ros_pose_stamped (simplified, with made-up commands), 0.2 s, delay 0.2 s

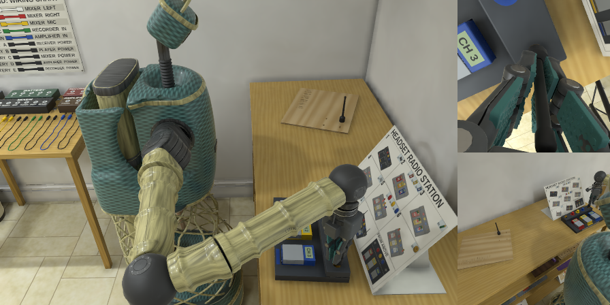R 578 -529 106, 1 -1 -100, 74 -68 1, 8. Base. Camera 388 -1216 901, -9 82 -57, 100 8 -5
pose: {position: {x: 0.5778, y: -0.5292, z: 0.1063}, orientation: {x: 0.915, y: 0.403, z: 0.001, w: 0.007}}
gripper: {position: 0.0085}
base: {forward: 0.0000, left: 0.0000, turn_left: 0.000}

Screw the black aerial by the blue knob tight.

pose: {position: {x: 0.5803, y: -0.5319, z: 0.1057}, orientation: {x: 0.873, y: 0.488, z: 0.013, w: -0.005}}
gripper: {position: 0.0376}
base: {forward: 0.0001, left: 0.0000, turn_left: 0.000}
